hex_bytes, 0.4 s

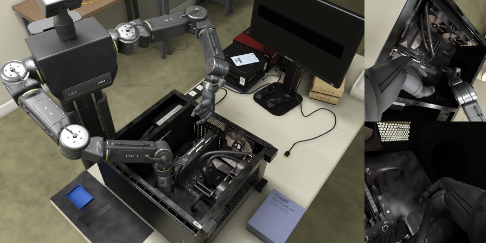R -67 1075 631, 22 94 27, -23 32 -92, 0, tips 11 31 104, 20 40 104, 5 48 106, -8 37 47, -18 35 42. L 32 855 814, -73 31 -61, -44 -90 6, 18, tips 13 -18 104, 12 -61 105, 5 -36 62, -8 -34 55, -18 -33 50. Base. Camera 1169, -2 73 68, 100 2 0

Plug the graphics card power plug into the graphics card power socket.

83073164E7927334F4FFF800800800800800800800800800800800800800800800800800800800800800C4D800800800800800800800800800800800800800800800800800800
